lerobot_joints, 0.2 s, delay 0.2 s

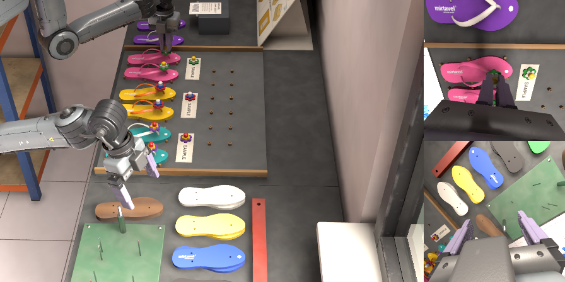R joints 18 -6 -16 97 0 -101 17, 545 -89 1005, 24 8 -97, 1 -100 -8, 94. L joints -4 -5 65 106 7 -100 -144, 175 573 875, 0 0 -100, 95 31 0, 11. Torso joints 548. Base. Camera 1195 -847 2080, -37 62 -69, 87 50 -1
{"right_j1.pos": 17.8, "right_j2.pos": -5.6, "right_j3.pos": -16.4, "right_j4.pos": 96.9, "right_j5.pos": 0.4, "right_j6.pos": -101.2, "right_j7.pos": 16.9, "right_grip.pos": 100, "left_j1.pos": -3.8, "left_j2.pos": -5.3, "left_j3.pos": 64.9, "left_j4.pos": 106.4, "left_j5.pos": 6.9, "left_j6.pos": -100.4, "left_j7.pos": -144.0, "left_grip.pos": 12, "t1.pos": 548.5, "forward.pos": 0.0, "left.pos": 0.0, "turn_left.pos": 0.0}

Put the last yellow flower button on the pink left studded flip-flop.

{"right_j1.pos": 17.8, "right_j2.pos": -5.6, "right_j3.pos": -16.3, "right_j4.pos": 96.9, "right_j5.pos": 0.4, "right_j6.pos": -101.2, "right_j7.pos": 16.9, "right_grip.pos": 100, "left_j1.pos": -3.7, "left_j2.pos": -5.3, "left_j3.pos": 65.0, "left_j4.pos": 106.2, "left_j5.pos": 6.9, "left_j6.pos": -100.1, "left_j7.pos": -144.0, "left_grip.pos": 28, "t1.pos": 548.3, "forward.pos": -0.1, "left.pos": 0.0, "turn_left.pos": 0.0}
